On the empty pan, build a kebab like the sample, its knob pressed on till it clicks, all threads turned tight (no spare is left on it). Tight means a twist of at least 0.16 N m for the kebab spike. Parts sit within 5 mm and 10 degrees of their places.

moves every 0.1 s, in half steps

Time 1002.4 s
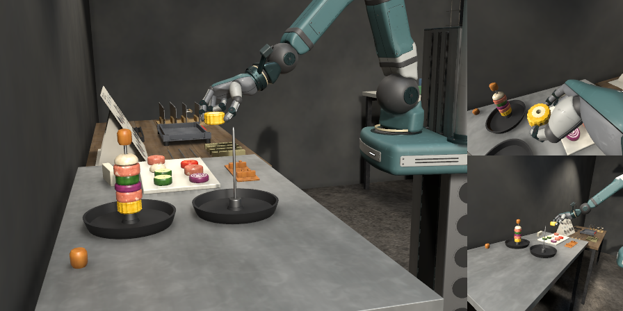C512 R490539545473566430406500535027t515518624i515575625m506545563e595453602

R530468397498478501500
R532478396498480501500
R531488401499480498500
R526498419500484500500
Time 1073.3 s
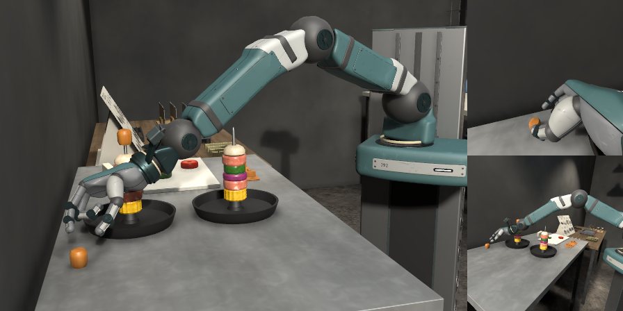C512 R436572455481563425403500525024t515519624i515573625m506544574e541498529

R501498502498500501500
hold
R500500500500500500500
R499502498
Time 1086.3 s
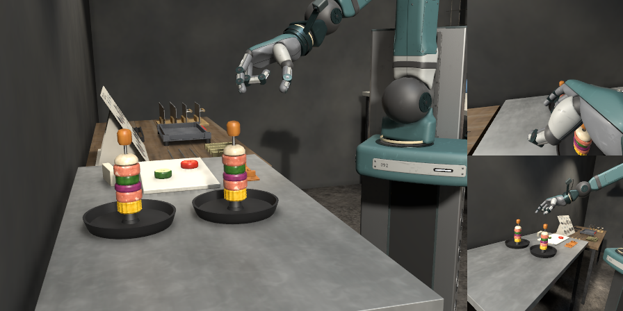C512 R513519488490567427401500514040t515509624i515584625m506544574e613451573

done
